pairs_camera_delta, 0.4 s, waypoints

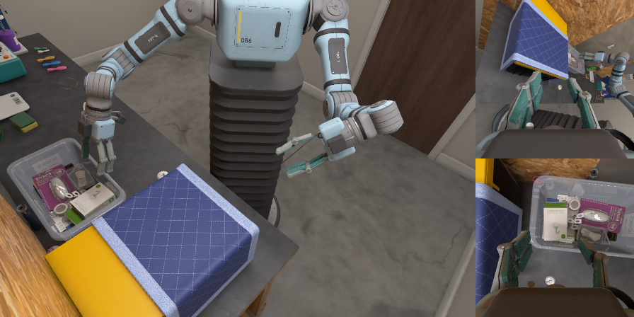R -414 9 871, -28 84 47, -78 -48 39, 84. L 124 4 730, -86 41 30, -48 -85 -23, 48. Camera 902, 6 -68 -73

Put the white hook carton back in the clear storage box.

done
